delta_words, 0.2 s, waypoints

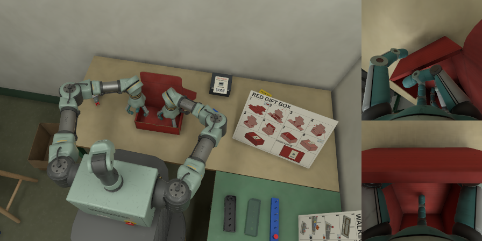R -52 1386 760, -5 100 2, -64 -2 -77, 84, tips 0 -50 146, 44 26 145, -43 25 146. L -222 1333 792, 0 100 0, 15 0 99, 58, tips 0 -29 103, 35 -20 147, -36 -21 147. Base. Camera 2163, 0 88 48, 100 0 0

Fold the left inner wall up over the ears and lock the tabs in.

R up 11 near 1 ccw 1 tipleft 1 open 1t500501501i501498502m500500500 L left 1 up 18 away 1 tipleft 1 close 22t500528528i494503500m507504500 B500500500
